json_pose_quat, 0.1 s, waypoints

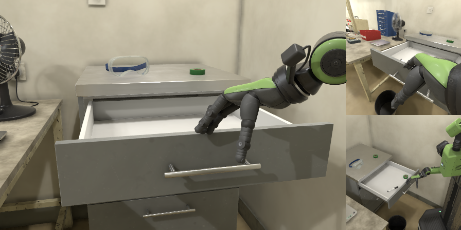R 347 -165 842, 34 35 -87, 87 -48 14, 96, tips 15 -13 123, 21 102 126, 4 108 125, -13 107 121. Camera 152 289 1022, 52 -81 -27, -84 -54 0
{"arm": {"position": [0.347, -0.165, 0.842], "rotation": [0.063, -0.825, -0.507, -0.242], "gripper": 0.096, "thumb": [0.015, -0.013, 0.123], "index": [0.021, 0.102, 0.126], "middle": [0.004, 0.108, 0.125], "ring": [-0.013, 0.107, 0.121]}}

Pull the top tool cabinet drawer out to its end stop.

{"arm": {"position": [0.341, -0.158, 0.878], "rotation": [0.063, -0.823, -0.507, -0.248], "thumb": [0.015, -0.012, 0.124], "index": [0.021, 0.106, 0.124], "middle": [0.004, 0.107, 0.125], "ring": [-0.013, 0.107, 0.122]}}
